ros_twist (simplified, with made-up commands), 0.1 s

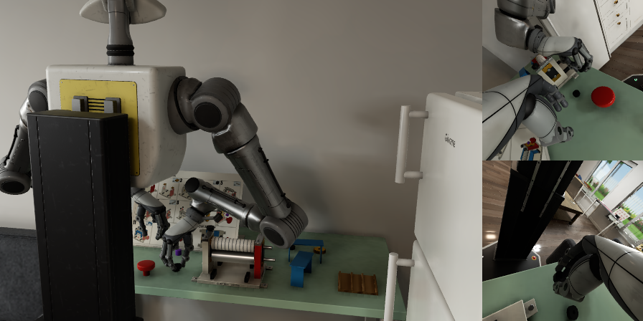R 294 -5 61, -2 2 -100, -79 61 3, 17, tips 16 33 134, 26 67 135, 7 66 135, -11 44 63. L 390 148 105, 0 -1 -100, -3 100 -1, 40, tips 14 -23 134, 26 -78 135, 7 -79 135, -11 -44 72. Base. Camera -944 -721 707, 91 37 -21, 38 -93 1

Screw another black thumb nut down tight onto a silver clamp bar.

right_twist: {linear: {x: 0.020, y: -0.190, z: 0.141}, angular: {x: 0.06, y: 0.05, z: -0.47}}
right_gripper: {position: 0.002}
right_thumb: {thumb_x: 0.000, thumb_y: 0.020, thumb_z: -0.010}
right_index: {index_x: -0.002, index_y: -0.010, index_z: -0.010}
right_middle: {middle_x: -0.009, middle_y: -0.011, middle_z: -0.009}
right_ring: {ring_x: 0.000, ring_y: 0.000, ring_z: 0.000}
left_twist: {linear: {x: -0.056, y: -0.205, z: -0.104}, angular: {x: -0.05, y: -0.06, z: -0.61}}
left_gripper: {position: 0.040}
left_thumb: {thumb_x: 0.000, thumb_y: 0.000, thumb_z: 0.000}
left_index: {index_x: 0.000, index_y: 0.000, index_z: 0.000}
left_middle: {middle_x: 0.000, middle_y: 0.000, middle_z: 0.000}
left_ring: {ring_x: 0.000, ring_y: 0.000, ring_z: 0.000}
cmd_vel: {linear: {x: 0.000, y: 0.000}, angular: {z: 0.00}}
